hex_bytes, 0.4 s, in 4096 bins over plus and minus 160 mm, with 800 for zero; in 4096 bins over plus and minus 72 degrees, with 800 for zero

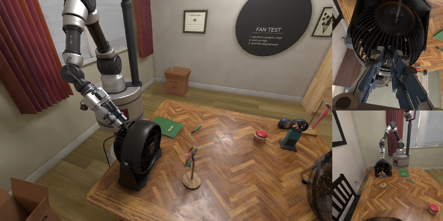R -212 406 555, 65 71 -25, 36 0 93, 22. Camera 1421, -1 54 84, 100 1 0

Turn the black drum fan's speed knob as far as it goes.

7FC7FB85D7FD80F7FFD0A
